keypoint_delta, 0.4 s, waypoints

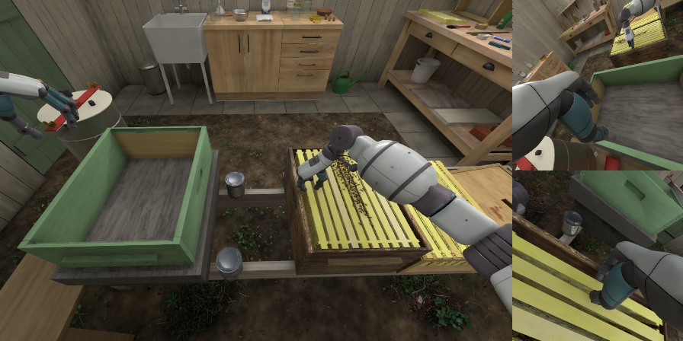R 219 660 489, 18 98 1, -98 18 -2, 15, tips 21 34 152, 23 81 154, 9 56 78. L -550 334 450, 0 100 1, -81 1 -58, 58, tips 22 -18 153, 30 -97 155, 6 -97 154. Base. Head 0 49. Camera 1420, 0 75 66, 100 0 0

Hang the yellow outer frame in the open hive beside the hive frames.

R496478500506499499498502499t500500501i499506501m500500500 L500500501t500500500i500500500m500500500 B500500500
